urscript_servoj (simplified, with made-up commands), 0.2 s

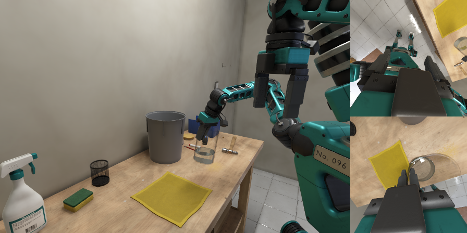R joints 39 122 -32 129 -82 73 -97, 307 -461 233, 27 -23 -93, -85 -50 -13, 10. L joints 148 5 -92 77 147 -104 78, 281 -41 463, 0 0 -100, 0 -100 0, 94. Torso joints 238. Camera 575 331 545, -18 -95 -25, -98 18 2
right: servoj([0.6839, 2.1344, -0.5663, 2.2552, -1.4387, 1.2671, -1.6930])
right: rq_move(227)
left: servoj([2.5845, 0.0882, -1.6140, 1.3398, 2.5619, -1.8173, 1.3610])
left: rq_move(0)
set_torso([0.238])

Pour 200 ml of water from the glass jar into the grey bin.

right: servoj([0.6990, 2.0945, -0.4802, 2.1032, -1.3645, 1.3022, -1.7891])
right: rq_move(254)
left: servoj([2.5851, 0.0904, -1.6135, 1.3435, 2.5621, -1.8158, 1.3623])
